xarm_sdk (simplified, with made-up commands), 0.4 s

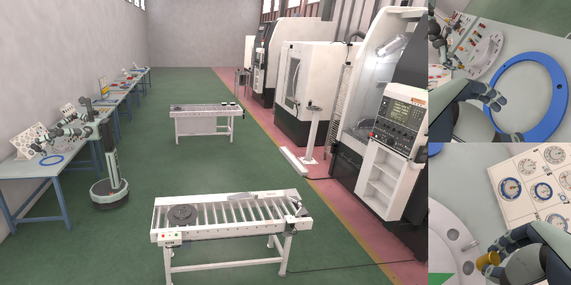R 629 -43 924, -1 0 -100, 82 57 -1, 12, tips 13 27 104, 20 53 106, 5 50 105, -8 36 47. L 503 407 967, -1 -1 -100, 0 100 -1, 41, tips 13 -12 104, 20 -66 105, 5 -67 105, -8 -34 56. Base. Camera -1120 3157 2307, -12 -91 -41, -99 12 1
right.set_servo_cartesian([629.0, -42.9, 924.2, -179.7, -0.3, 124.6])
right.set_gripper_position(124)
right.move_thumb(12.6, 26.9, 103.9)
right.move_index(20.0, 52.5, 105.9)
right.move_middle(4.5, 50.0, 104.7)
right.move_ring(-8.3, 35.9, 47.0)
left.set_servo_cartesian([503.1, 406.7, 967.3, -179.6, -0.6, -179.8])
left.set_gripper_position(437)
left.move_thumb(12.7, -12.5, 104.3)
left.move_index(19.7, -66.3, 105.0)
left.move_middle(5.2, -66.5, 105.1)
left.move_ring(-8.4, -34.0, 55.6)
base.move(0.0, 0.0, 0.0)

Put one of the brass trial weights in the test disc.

right.set_servo_cartesian([629.2, -43.9, 916.3, -179.9, -0.1, 124.5])
right.set_gripper_position(0)
right.move_thumb(15.5, 45.2, 97.1)
right.move_index(17.9, 40.3, 101.8)
right.move_middle(4.5, 42.8, 101.6)
right.move_ring(-8.3, 36.0, 47.0)
left.set_servo_cartesian([503.0, 406.5, 967.5, -179.7, -0.6, -179.8])
left.set_gripper_position(439)
left.move_thumb(12.8, -12.0, 104.1)
left.move_index(19.7, -66.4, 105.0)
left.move_ring(-8.4, -34.3, 55.3)
base.move(-0.1, -0.1, 0.0)
